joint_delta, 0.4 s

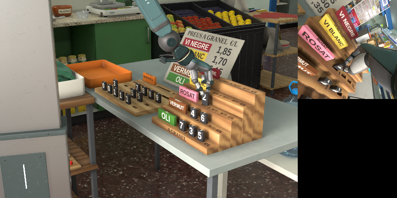R joints 91 51 99 -13 -24, 47 -633 930, -25 -15 -96, 31 -95 7, 2, tips 14 35 125, 16 57 125, 7 45 63. Torso joints 746. Base. Camera -1323 -152 1398, 93 -18 -33, -20 -98 -1

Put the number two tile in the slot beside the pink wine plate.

R502515494490499498t500506497i501494498m500500500 B500500500
